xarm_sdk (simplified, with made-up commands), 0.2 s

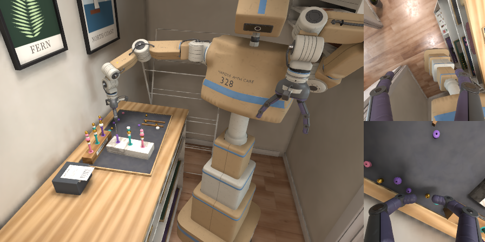R 307 -645 70, -1 1 -100, 58 82 1, 27, tips 0 -22 130, 0 22 131. L 334 236 418, 0 0 -100, 0 -100 0, 126, tips 0 75 146, 0 -74 147. Base. Camera 1030 307 806, -70 -46 -54, -57 82 4
right.set_servo_cartesian([306.9, -644.9, 70.1, 179.7, -0.6, 144.6])
right.set_gripper_position(185)
right.move_thumb(0.0, -22.4, 129.7)
right.move_index(0.0, 21.7, 130.7)
left.set_servo_cartesian([333.6, 236.1, 418.5, -180.0, 0.1, 0.0])
left.set_gripper_position(850)
left.move_thumb(0.0, 74.6, 146.0)
left.move_index(0.0, -74.0, 146.6)
base.move(0.0, 0.0, 0.0)

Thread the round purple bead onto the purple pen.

right.set_servo_cartesian([296.6, -683.8, 44.9, 179.9, -0.2, 140.1])
right.set_gripper_position(186)
right.move_thumb(0.0, -22.5, 129.7)
right.move_index(0.0, 21.8, 130.6)
left.set_servo_cartesian([333.8, 236.1, 418.3, -180.0, 0.2, 0.0])
base.move(-0.2, -0.2, 0.0)
